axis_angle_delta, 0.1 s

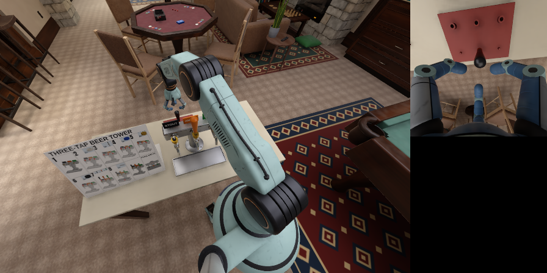R 650 39 154, 0 0 -100, 75 66 0, 46, tips 0 -31 133, 26 15 132, -26 15 133. Base. Camera 29 176 788, 46 -26 -85, -49 -87 0

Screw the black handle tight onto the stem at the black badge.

position: 0.0 0.2 -1.9; rotation: 0.00 0.03 1.00 0.5; gripper: 4.6; thumb: 0.0 0.1 0.0; index: 0.0 0.0 0.0; middle: 0.0 0.0 0.0
base: 0.0 0.0 0.0
